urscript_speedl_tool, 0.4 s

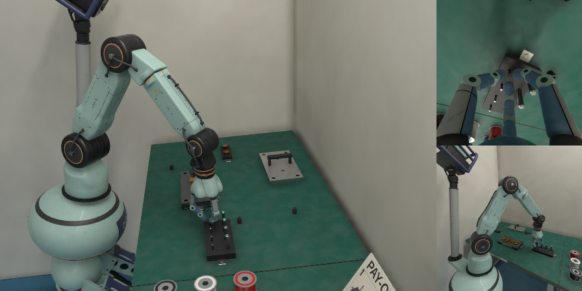R -85 764 1120, -1 100 1, 100 1 -1, 15, tips 0 -16 147, 14 7 147, -13 7 146. Base. Camera 817, -3 42 91, 100 7 0

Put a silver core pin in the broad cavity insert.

speedl(in_tool([0.000, 0.000, 0.022, 0.00, 0.00, 0.00]), a=5)
rq_move(228)
set_thumb([0.000, 0.000, 0.000])
set_index([0.000, 0.000, 0.000])
set_middle([0.000, 0.000, 0.000])
set_base([0.000, 0.000, 0.000])
